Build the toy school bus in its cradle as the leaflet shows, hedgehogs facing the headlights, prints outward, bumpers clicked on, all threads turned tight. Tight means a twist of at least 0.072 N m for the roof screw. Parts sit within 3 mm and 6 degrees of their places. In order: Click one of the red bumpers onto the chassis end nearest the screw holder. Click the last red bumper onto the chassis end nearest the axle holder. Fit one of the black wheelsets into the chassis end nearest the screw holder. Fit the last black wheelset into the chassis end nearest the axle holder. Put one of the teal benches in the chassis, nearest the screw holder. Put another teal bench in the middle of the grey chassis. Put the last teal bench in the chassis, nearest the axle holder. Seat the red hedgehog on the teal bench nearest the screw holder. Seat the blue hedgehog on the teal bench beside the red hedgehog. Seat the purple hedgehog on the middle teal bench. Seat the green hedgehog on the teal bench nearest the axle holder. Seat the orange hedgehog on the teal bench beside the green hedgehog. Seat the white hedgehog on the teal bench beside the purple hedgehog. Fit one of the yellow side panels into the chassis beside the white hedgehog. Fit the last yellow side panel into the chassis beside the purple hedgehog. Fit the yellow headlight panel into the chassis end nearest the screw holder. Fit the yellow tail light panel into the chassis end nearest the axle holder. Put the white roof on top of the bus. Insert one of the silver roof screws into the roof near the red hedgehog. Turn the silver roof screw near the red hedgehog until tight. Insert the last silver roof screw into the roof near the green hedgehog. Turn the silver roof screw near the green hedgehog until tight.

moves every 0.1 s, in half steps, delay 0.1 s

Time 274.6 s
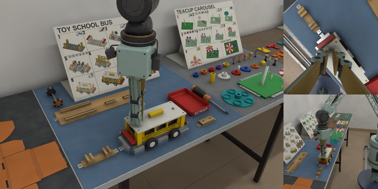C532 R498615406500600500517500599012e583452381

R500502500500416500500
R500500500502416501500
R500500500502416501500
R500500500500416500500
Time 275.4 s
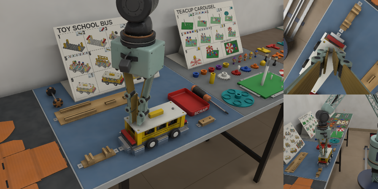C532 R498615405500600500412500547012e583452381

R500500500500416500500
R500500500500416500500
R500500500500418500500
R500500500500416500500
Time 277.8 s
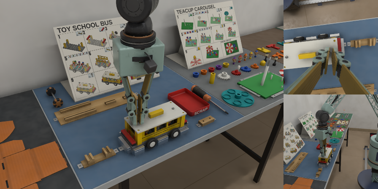C532 R498615405500600500402500479007e583452380

R500500500500584500500
R500500500499584502500
R502500501499584502500
R502500501500584500500
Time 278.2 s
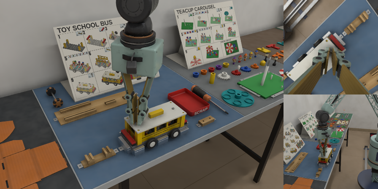C532 R498615405500600500408499540007e583452380

R500500500499584497500
R500500500498584499500
R500500500500584500500
R502500501500584500500
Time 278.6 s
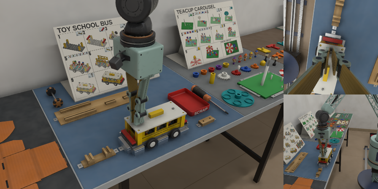C532 R498615405500600500449500586007e583452381

R500500500500584500500
R502500501500584500500
R500500500500584500500
R500498500500584500500
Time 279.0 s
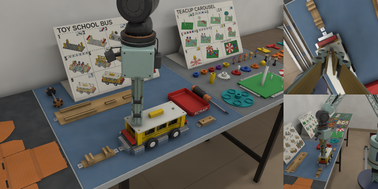C532 R498615406500600500509500600007e583452381

R500498500500584500500
R500498500500584500500
R500498500500584500500
R500498500500584500500
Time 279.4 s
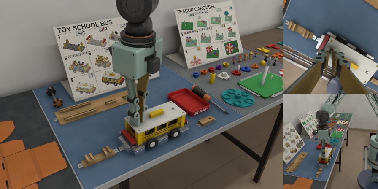C532 R498615406500600500566500575007e583452380

R500498500499584502500
R500498500499584502500
R500498500500584500500
R500498500498584499500
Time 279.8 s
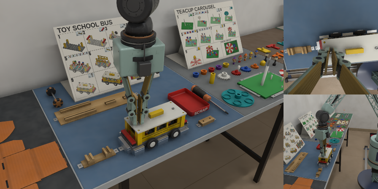C532 R498615406499600500597500523007e583452381

R500498500498584499500
R500498500500584500500
R501500498500584500500
R501498498500584500500
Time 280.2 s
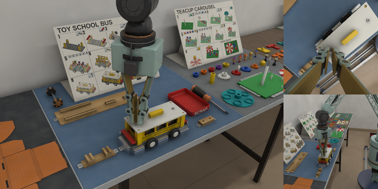C532 R498615406500600500592500461007e583452381

R500498500500584500500
R500498500500584500500
R500498500500584500500
R500498500499584502500
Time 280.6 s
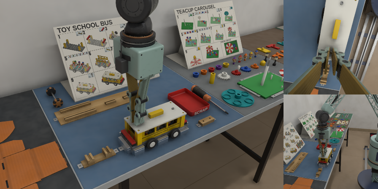C532 R498615405500600500552500414007e583452381

R500498500500584500500
R500498500500568500500
R500500500500536500500
hold
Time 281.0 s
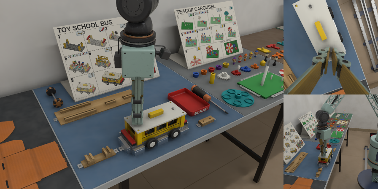C532 R498615405500600500496500400007e583452381

R500498500
R500498500500500500500
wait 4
R500496500
hold
hold
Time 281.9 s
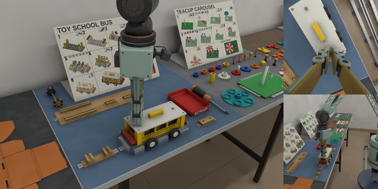C532 R498615405500600500492500400007e583452381

hold
R500498500500500500510
R500498500500500500505
hold
hold
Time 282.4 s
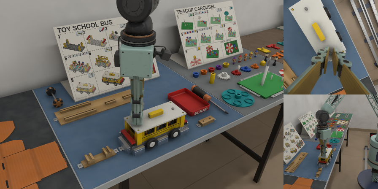C532 R498615406500600500492500400017e583452381

hold
hold
R500500500500484500500
R500500500500452500500
R500500500500426500500
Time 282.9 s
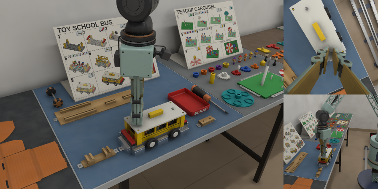C532 R498615406500600500496500400013e583452381

R500500500500416500500
R500500500500416500500
R500500500500416500500
R500500500500416500500
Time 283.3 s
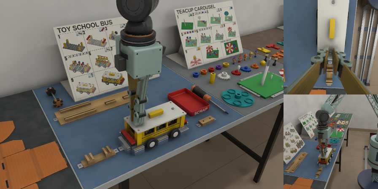C532 R498615406500600500551500414013e583452381

R500500500500416500500
R500500500500416500500
R500500500500416500500
R500500500500416500500
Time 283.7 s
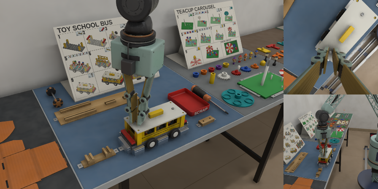C532 R498615405500600500592500460013e583452381

R500500500502416501500
R500500500502416501500
R500500500500416500500
R500500500500416500500
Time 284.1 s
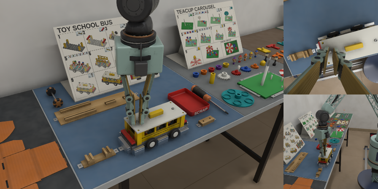C532 R498615405499600500598500522013e583452380

R500500500500416500500
R500500500500416500500
R500500500500416500500
R500500500500416500500
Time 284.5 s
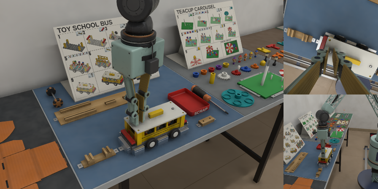C532 R498615406499600500566500575013e583452381

R500500500500416500500
R500500500500416500500
R502500501500416500500
R502500501502416501500
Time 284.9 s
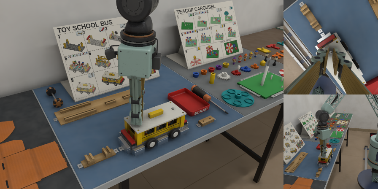C532 R498615405500600500510500600013e583452381

R500500500502416501500
R499498497500416500500
R500500500500416500500
R500502500500416500500
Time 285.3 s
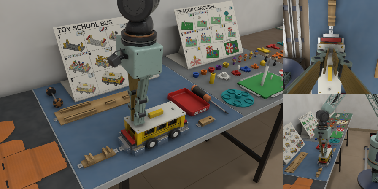C532 R498615405499600500450500586013e584452381

R500500500500416500500
R500500500500416500500
R500500500502416501500
R500500500502416501500
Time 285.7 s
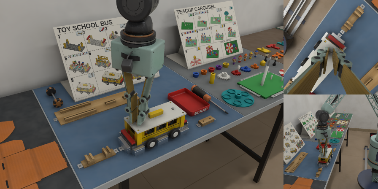C532 R498615405500600500408500540013e583452381

R500500500500416500500
R500500500500416500500
R500500500500416500500
R500500500500416500500
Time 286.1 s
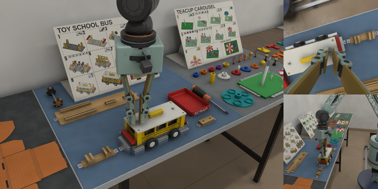C532 R498615405500600500402500479013e583452381

R499500502500416500500
R500500500500416500500
R500500500502420501500
R500500500500448500500
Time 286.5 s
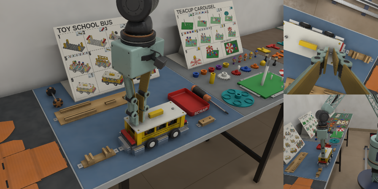C532 R498615406500600500433500426013e583452381

R500500500500480500500
R500500500
hold
R500500500500500500487
